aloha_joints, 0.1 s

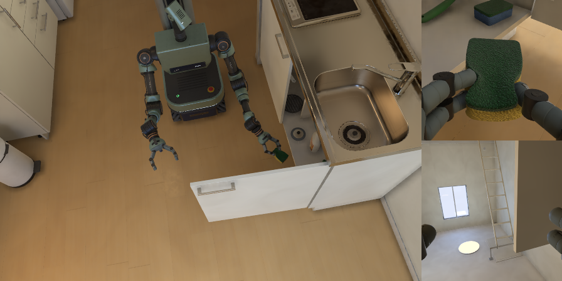R joints 43 4 91 28 -47 -108, 784 -191 480, 95 30 -1, -30 95 -1, 105, tips 0 -62 146, 12 61 146, -12 61 147. L joints 17 12 76 -32 -44 142, 673 450 83, 71 52 -47, 59 -81 0, 33, tips 0 26 146, 12 -22 147, -12 -26 147. Torso joints 63. Camera 1495 103 2041, -45 -2 -89, 16 98 -11
[0.294, 0.211, 1.320, -0.567, -0.772, 2.475, 0.26, 0.000, 0.026, 0.146, 0.012, -0.022, 0.147, -0.012, -0.026, 0.147, 0.753, 0.068, 1.581, 0.488, -0.815, -1.878, 0.84, 0.000, -0.062, 0.146, 0.012, 0.061, 0.146, -0.012, 0.061, 0.147, 0.063]

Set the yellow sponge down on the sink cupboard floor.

[0.305, 0.241, 1.279, -0.542, -0.738, 2.480, 0.15, 0.000, 0.020, 0.144, 0.012, -0.018, 0.146, -0.012, -0.020, 0.146, 0.752, 0.068, 1.581, 0.488, -0.815, -1.878, 0.84, 0.000, -0.062, 0.146, 0.012, 0.061, 0.147, -0.012, 0.061, 0.147, 0.063]
